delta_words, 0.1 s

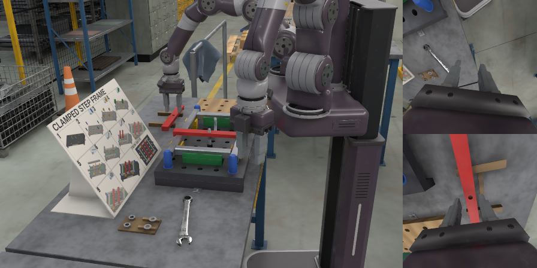R -136 609 1643, 1 100 0, -98 1 21, 42. L 105 470 925, 0 100 1, 73 0 -68, 41. Base. Camera 643, -1 40 91, 100 3 0

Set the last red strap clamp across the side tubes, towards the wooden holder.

R left 1 down 2 away 1 tipaway 0 L right 0 B500500500
